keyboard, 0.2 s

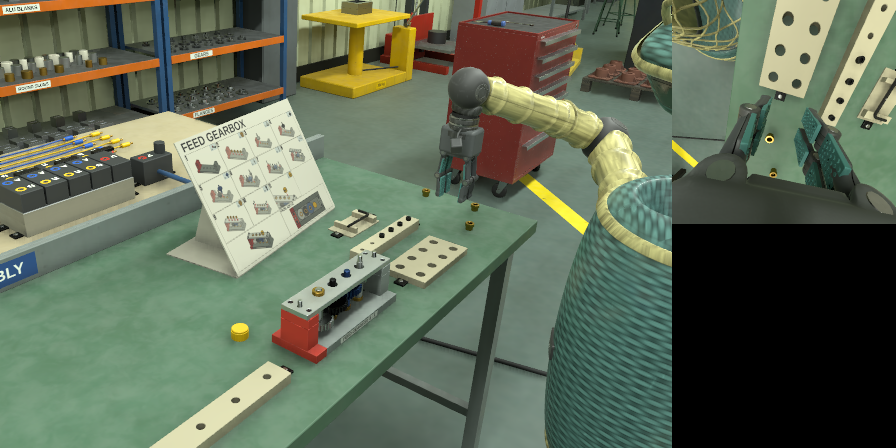R 293 567 1376, -1 100 -1, -81 0 59, 42. Base. Camera 1527, 2 44 90, 100 -4 0

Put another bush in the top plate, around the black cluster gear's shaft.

> d18 f1 w24
